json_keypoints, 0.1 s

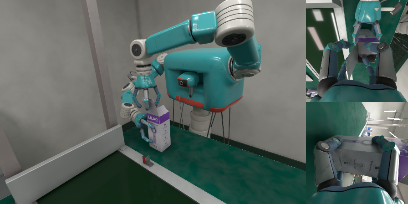R 423 97 76, -19 96 -21, 67 28 69, 90, tips 0 -51 123, 51 0 123, 0 53 123, -53 0 123. L 459 92 208, 0 0 -100, -56 -83 0, 45, tips 0 29 123, 29 0 123, 0 -29 123, -30 0 123. Base. Camera 769 593 435, -53 -78 -35, -81 58 -7
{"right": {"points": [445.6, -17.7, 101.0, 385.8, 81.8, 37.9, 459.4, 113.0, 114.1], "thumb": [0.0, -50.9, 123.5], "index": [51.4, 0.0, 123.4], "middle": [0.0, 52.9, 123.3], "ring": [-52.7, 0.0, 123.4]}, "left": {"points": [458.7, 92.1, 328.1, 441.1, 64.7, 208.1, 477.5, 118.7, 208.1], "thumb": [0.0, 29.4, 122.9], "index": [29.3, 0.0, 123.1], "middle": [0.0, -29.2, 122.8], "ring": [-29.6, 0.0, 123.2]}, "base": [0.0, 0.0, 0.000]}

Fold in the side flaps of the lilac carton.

{"right": {"points": [445.8, -17.4, 100.6, 391.0, 84.1, 42.7, 454.5, 111.2, 108.4], "thumb": [0.0, -40.3, 122.9], "index": [36.8, -5.0, 122.4], "middle": [-2.0, 38.9, 123.3], "ring": [-35.7, -5.0, 122.4]}, "left": {"points": [452.9, 108.7, 331.4, 434.7, 81.2, 211.4, 471.5, 135.8, 211.4], "thumb": [0.0, 30.1, 123.2], "index": [29.6, 0.0, 123.2], "middle": [0.0, -29.5, 122.9], "ring": [-30.0, 0.0, 123.3]}}
